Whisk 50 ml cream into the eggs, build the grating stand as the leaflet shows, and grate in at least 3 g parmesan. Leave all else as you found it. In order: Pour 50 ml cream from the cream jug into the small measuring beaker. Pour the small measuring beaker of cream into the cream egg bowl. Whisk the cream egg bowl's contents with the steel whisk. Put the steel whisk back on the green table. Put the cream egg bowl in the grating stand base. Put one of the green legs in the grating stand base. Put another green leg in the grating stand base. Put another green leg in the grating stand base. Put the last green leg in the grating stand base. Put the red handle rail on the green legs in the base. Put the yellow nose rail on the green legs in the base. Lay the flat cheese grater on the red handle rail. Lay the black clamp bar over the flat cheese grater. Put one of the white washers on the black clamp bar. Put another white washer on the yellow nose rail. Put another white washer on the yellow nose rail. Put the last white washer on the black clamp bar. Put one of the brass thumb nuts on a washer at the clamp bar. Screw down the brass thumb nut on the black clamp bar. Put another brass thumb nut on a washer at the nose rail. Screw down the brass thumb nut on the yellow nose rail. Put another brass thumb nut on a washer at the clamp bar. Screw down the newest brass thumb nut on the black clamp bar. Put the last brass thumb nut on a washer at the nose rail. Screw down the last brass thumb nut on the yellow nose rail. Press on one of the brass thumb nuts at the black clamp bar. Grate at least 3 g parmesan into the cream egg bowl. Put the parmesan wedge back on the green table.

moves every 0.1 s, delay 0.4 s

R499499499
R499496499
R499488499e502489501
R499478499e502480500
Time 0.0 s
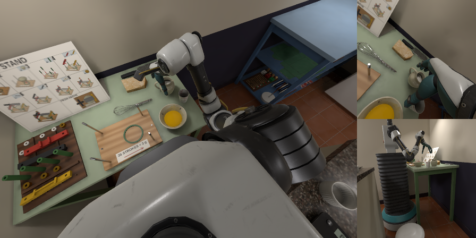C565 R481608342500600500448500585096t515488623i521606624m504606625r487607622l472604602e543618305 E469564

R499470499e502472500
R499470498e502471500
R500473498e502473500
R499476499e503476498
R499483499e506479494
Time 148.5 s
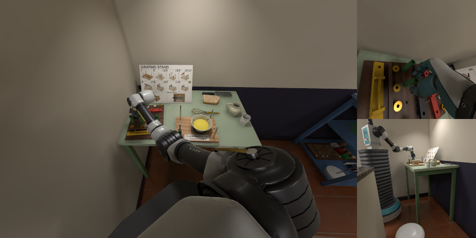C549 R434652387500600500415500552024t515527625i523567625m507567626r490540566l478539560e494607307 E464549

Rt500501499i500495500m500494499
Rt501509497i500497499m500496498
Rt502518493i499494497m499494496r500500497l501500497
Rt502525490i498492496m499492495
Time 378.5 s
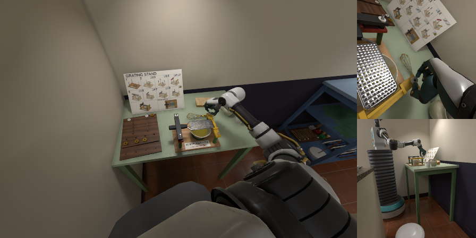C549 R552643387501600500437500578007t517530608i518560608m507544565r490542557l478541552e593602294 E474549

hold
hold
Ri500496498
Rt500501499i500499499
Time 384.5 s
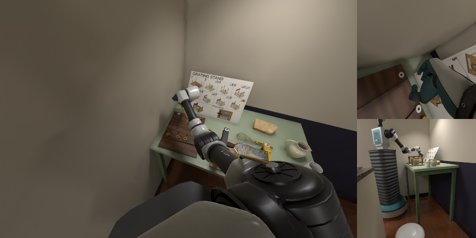C549 R507657411501600497478503597019t517523606i517571608m506544574r490540566l479539560e527612311 E474549

hold
hold
hold
hold
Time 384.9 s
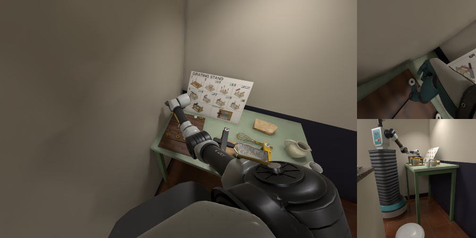C549 R502665412500600499487501599019t517523606i517571608m506544574r490540566l479539560e522611310 E474549

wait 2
R500505498
R500511498
R500515498
R499512499
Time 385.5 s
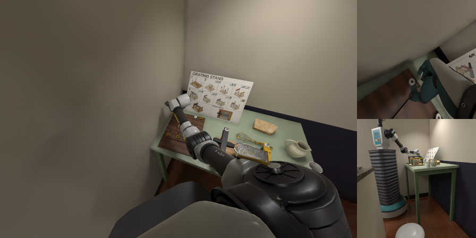C549 R502666412500600499487501599019t517523606i517571608m506544574r490540566l479539560e522611310 E474549

R499507499
hold
R500499498
hold
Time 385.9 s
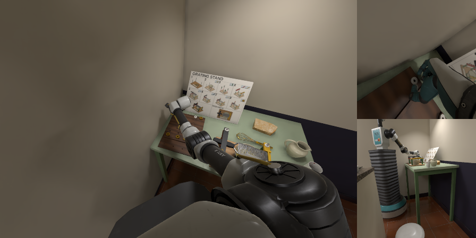C549 R502671412500600499487501599019t517523606i517571608m506544574r490540566l479539560e522611311 E474549

hold
Ri500499499
Rt500505501i501495500
Rt500505500
R501499499i501495500
Ri500495500
Rt500501500i500495500
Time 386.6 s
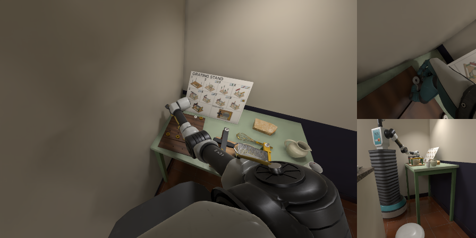C549 R502672412500600499487501599018t517523606i517570607m506544574r490540566l479539560e522610311 E474549

Rt500502500i500495500
Rt500503500i500495500
Rt500499500i500499500
R499500498t500502499i500498499m500500499r500500498l500500499
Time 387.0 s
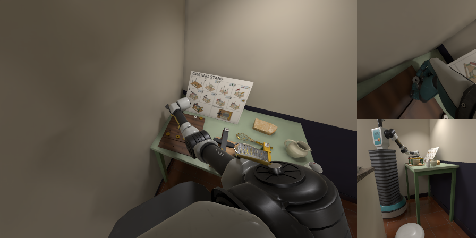C549 R502672412500600499487501599010t518528606i518564607m506544574r490540566l479539560e522610311 E474549

Rt500503498i500497498m500500497r500500497l500500497
Rt501504499i501496499l501500497
Rt500503499m500500497r500500497
Ri501495498m500500497r500500497l501501497
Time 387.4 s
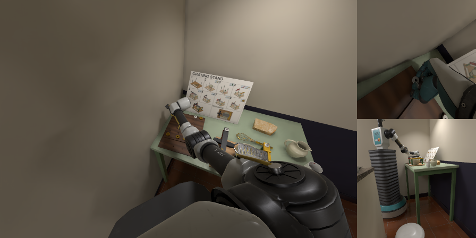C549 R502672412500600499487501599008t517529607i518562608m506543574r490540566l479539560e522610311 E474549

Rm500500497
Rm500500497r500500497l500500498
Rm500500497r500501497l500500498
hold
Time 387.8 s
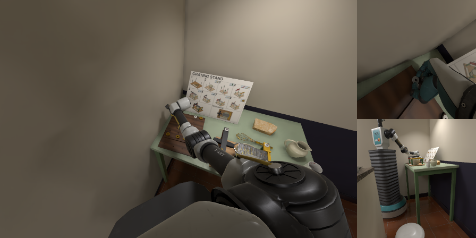C549 R502672412500600499487501599008t518530606i518562608m506543571r490540563l479539557e522610311 E474549

Rm500501498l500501499
R500493499
R500485498r499501499l500501499
R504476496500498500500
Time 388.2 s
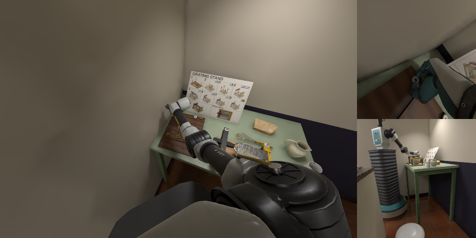C549 R502672412500600499487501599007t518530606i518562608m506544567r490540560l479540554e522610311 E474549

R512470490500494500500
R523466484500491501500
R531463478501490502500
R528469479501493503500
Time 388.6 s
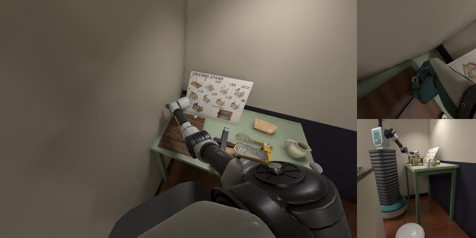C549 R502670412500600499487501599007t518531607i518561608m506545565r490541558l479541553e522611311 E474549

R516482486500496502500
R504493495
hold
hold
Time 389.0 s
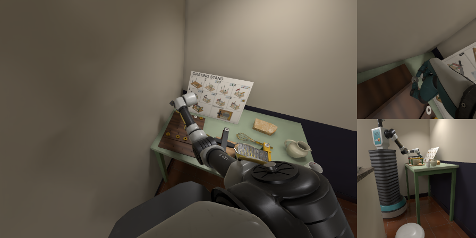C549 R509659408499600500478500597007t518531607i518561608m506545565r490542558l478541552e531617306 E474549

hold
hold
R501498498
hold
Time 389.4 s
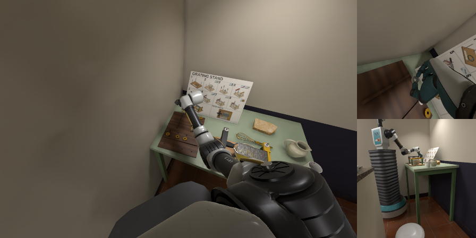C549 R513655404497600500474500597007t518531607i518561608m506545565r490542558l478541552e537619304 E474549

hold
hold
B500500499
B498500492
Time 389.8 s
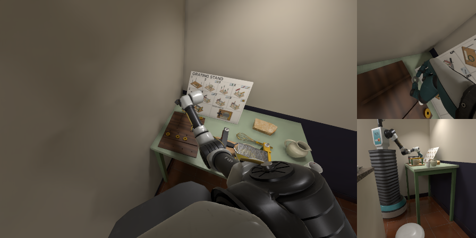C549 R513655404497600499474500597007t518531607i518561608m506545565r490542558l478541552e537619304 E474549

B494501480
B489501464
B485502450
B482502438
B480503430
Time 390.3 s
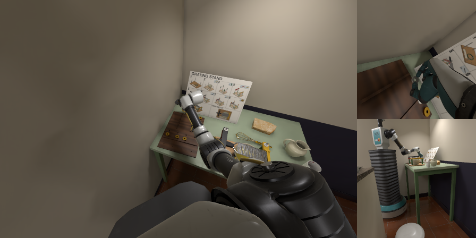C549 R514655404498600499474500597007t518531607i518561608m506545565r490542558l478541552e537619303 E474549

R499498499 B478503424
B477504421
B478504423
B480503430
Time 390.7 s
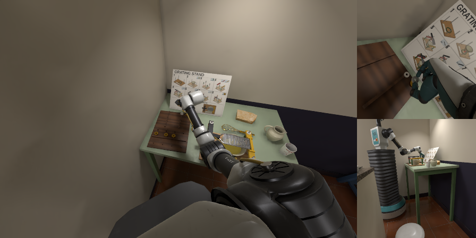C549 R514655404497600499474500597007t518531607i518561608m506545565r490542558l478541552e537619304 E474549

B482503438
B484502447
B488502461
B493500476
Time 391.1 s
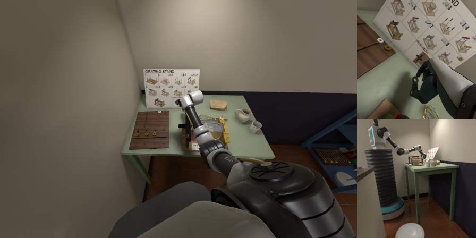C549 R513654405497600500474500597007t518531607i518561608m506545565r490542558l478541552e537619305 E474549

hold
hold
hold
hold
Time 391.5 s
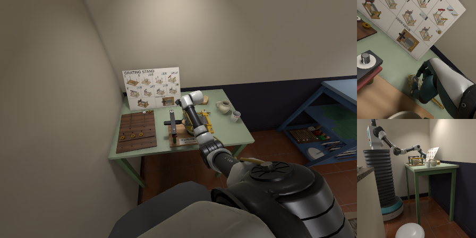C549 R513654405497600500474500597007t518531607i518561608m506545565r490542558l478541552e537619305 E474549

hold
hold
hold
hold
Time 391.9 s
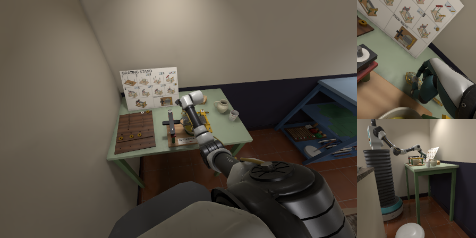C549 R514655404497600499474500597007t518531607i518561608m506545565r490542558l478541552e537619304 E474549

hold
hold
hold
R508484487499506496500
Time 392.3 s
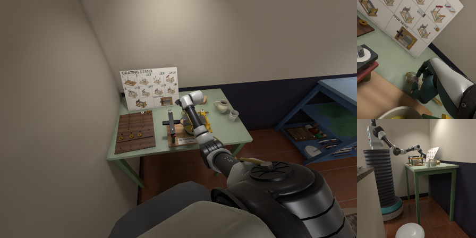C549 R513655404497600499474500597007t518531607i518561608m506545565r490542558l478541552e537619304 E474549

R517470476498512493500
R525460466498516491500
R528461461498516492500
R530464458498516492500
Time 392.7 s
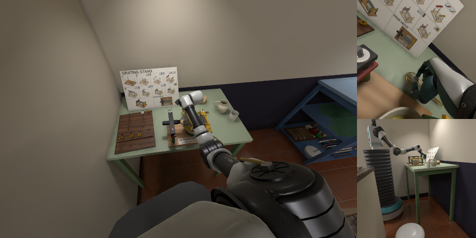C549 R514654404498600499474500597007t518531607i518561608m506545565r490542558l478541552e537619304 E474549

R531468456499515494500
R531473454500515496500
R533478451501515499500
R533485449502516502500
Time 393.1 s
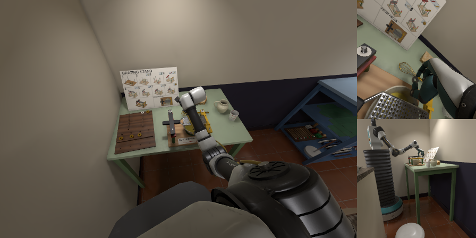C549 R525640391508600496496504600007t518531607i518561608m506545565r490542558l478541552e541623298 E474549

R534491448503517504500
R531501451503516505500
R527509456503514506500
R518518468502511505500
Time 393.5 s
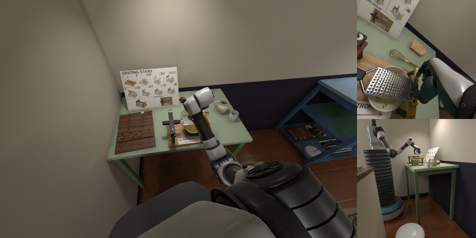C549 R537632373509600496516502599007t518531607i518561608m506545565r490542558l478541552e553627289 E474549

R511521479501508503500
R503515491
R500507497
R498500500500500500500
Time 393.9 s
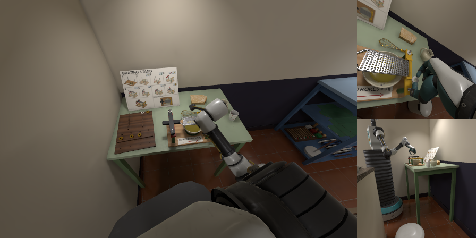C549 R547635358502600500533500594007t518531607i518561608m506545565r490542558l478541552e576624275 E474549

hold
hold
R498502500
R498505500t498502498r500501500
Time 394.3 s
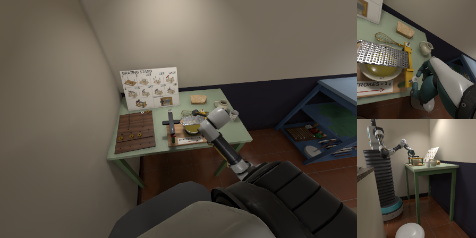C549 R548639355501600500537500593007t518531607i518561608m506545565r490542558l478541552e578625271 E474549

hold
hold
hold
hold
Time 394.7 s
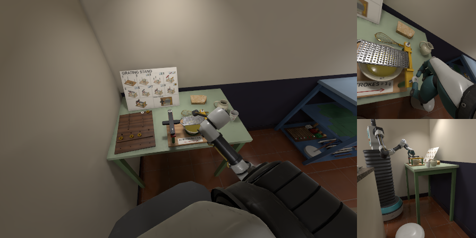C549 R548640355500600500537500593007t518531607i518561608m506545565r490542558l478541552e577625270 E474549

hold
R498499501
R497500502
hold
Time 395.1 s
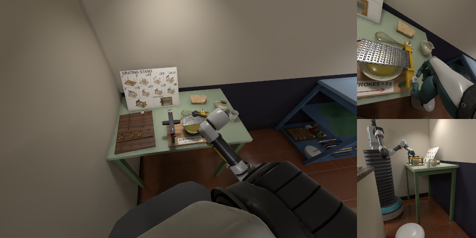C549 R548641355500600500537500593007t516531606i518561608m506545565r490542558l478541552e577625270 E474549

R497499500t501501499i501496498
Rt500500499i500497499m500500501r500500501l500500501
Rr500499501
Rm500499502r500499502l501499502
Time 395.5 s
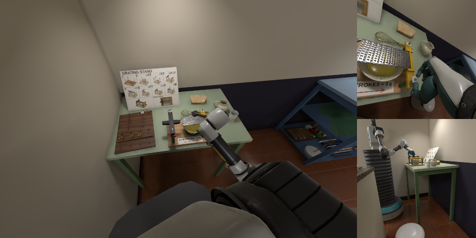C549 R547641356500600500537500593007t516531606i518561608m506545565r490542558l478541552e576626270 E474549

R499499499
R500499499
hold
hold
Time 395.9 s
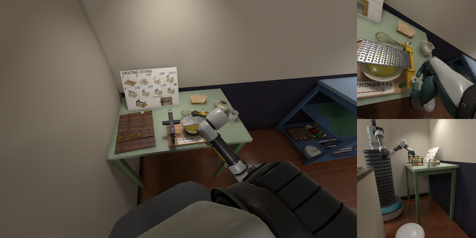C549 R547641356500600500537500593008t517530606i518561608m506544566r490542559l478541553e576626270 E474549

hold
hold
hold
R499501500
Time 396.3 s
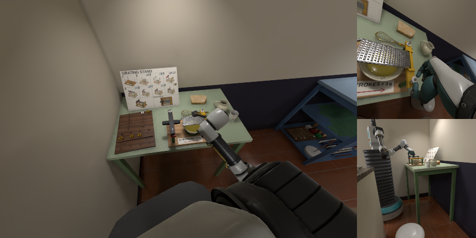C549 R548641356500600500537500593007t517530606i518561608m506544567r490541560l479540554e577625270 E474549

R499503500
hold
R498501499
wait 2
Rt501501500m500500501r500500501l500500501
hold
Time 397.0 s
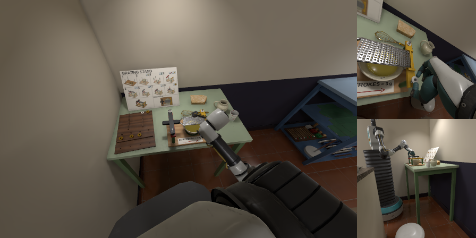C549 R548642356500600500537500593007t517530606i518561608m506544567r490541560l479540554e577625269 E474549

R498499500
R498503500
R498507500
R499509500
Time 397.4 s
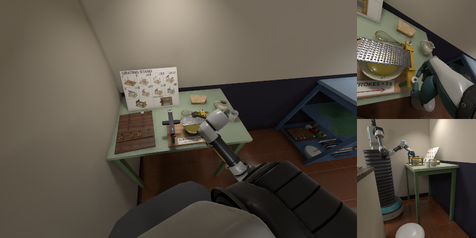C549 R548642356500600500537500593007t517530606i518561608m506543567r490541560l479540555e576626269 E474549

R499509500r500500499l501500499
Rt500501499
hold
R499499500m500501499
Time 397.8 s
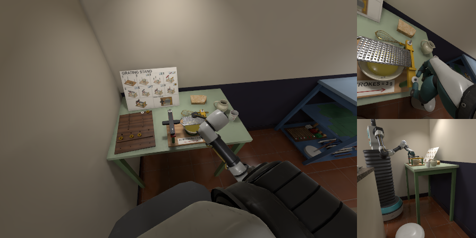C549 R547644356500600500537500593007t517530606i518561608m506543568r490541561l478540555e575626268 E474549

hold
hold
Ri500499499
Rt500501500i500500501m500499501
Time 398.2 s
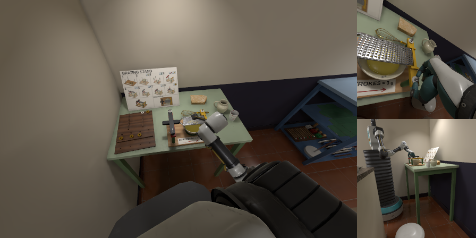C549 R548646356500600500537500593007t517530606i518561608m506544567r490541560l479540554e575627267 E474549

Rt500498500i500502500
Rt500495501i500504500
Rt499491501i499509499m500500502r500500502l500500501
Rt499495500i499507500m500500504r500499503l500500502
Rm500500505r500499504
Rm500500504r500499503l500500502
